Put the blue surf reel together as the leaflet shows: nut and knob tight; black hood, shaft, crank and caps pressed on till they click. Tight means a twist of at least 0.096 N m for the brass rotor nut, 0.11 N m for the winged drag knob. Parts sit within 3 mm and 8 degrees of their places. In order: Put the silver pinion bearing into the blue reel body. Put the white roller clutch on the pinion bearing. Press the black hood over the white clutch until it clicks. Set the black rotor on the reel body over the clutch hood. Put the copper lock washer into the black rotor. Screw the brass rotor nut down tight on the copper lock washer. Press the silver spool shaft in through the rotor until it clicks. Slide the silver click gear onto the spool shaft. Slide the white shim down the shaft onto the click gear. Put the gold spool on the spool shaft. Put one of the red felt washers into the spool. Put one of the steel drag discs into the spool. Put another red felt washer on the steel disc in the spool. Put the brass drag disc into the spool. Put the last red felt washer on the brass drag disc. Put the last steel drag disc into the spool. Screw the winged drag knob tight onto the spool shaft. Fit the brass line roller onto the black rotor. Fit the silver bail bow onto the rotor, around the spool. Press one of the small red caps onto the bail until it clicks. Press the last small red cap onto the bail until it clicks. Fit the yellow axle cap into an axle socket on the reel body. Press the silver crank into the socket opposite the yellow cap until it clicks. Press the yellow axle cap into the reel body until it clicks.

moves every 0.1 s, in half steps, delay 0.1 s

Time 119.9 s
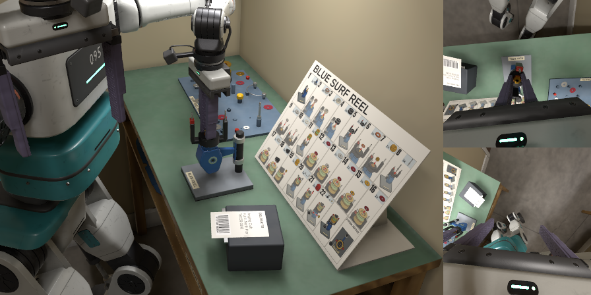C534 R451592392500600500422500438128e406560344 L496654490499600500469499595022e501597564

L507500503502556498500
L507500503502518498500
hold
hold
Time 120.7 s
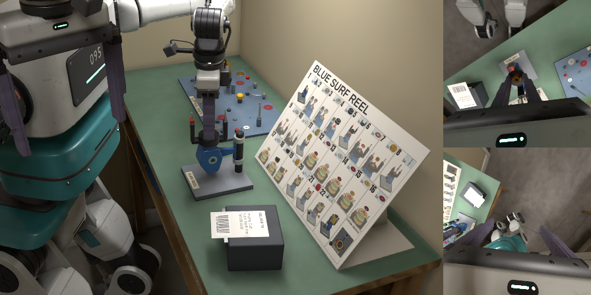C534 R452592392500600500422500438128e406560344 L497654490500600501503499600032e501597564

hold
L500500500500492500500
L500502502500460500500
L500502502500428500500
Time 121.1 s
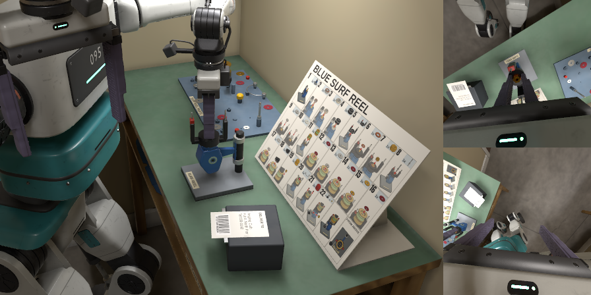C534 R452592392500600500422500438128e406560344 L497654490500600501496499600024e501597564

L500500500500414500500
L500500500502410500500
L500500500502410500500e500488502
L500500500500416500500
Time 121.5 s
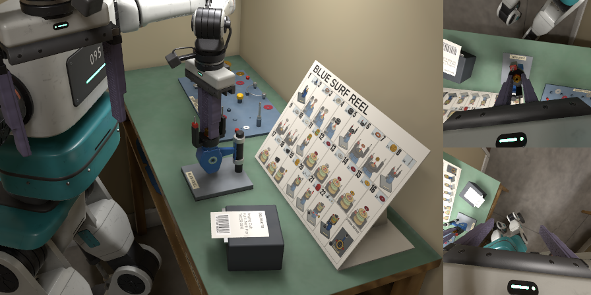C534 R452592392500600500422500438128e406560344 L497654490499600501429499571024e501595564

L500500500500448500500
hold
L500500500500498500500
L500500500500500500476
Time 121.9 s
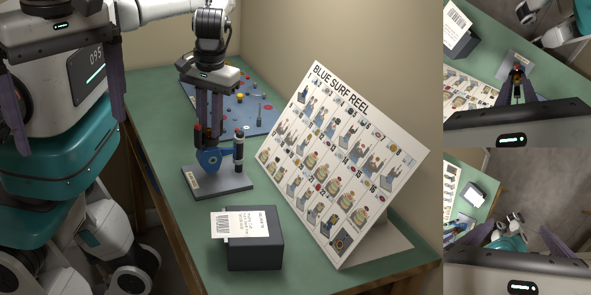C534 R452592392500600500422500438128e406560344 L497654490499600501415499552024e501595564

hold
hold
hold
hold
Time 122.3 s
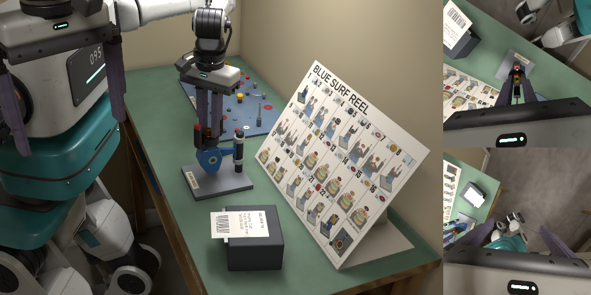C534 R452592392500600500422500438128e406560344 L497654491499600501415499552022e501595564

hold
L500500498500504500500
L500500498500518500500
L500500498498532500500
L500500498498538500500
